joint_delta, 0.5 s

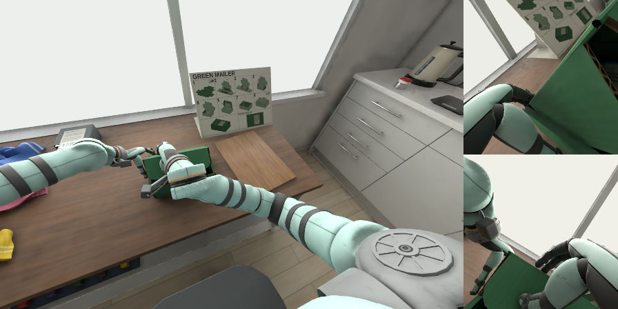R joints 46 13 -42 118 20 -101 95, 515 35 928, 43 32 -84, 90 -5 44, 42, tips 13 12 104, 18 67 106, 4 67 105. L joints 80 51 -81 82 99 -35 34, 604 95 818, -16 -30 -94, -89 46 0, 81, tips 13 9 104, 17 -89 104, 4 -87 105. Torso joints 197. Base. Head -22 39. Camera 168 -31 1314, 59 -29 -75, -36 -93 7

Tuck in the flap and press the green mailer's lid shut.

R516503520445556518497501t499500501i500501499 L500500501500502499499499t500500500i501502501 B500500500
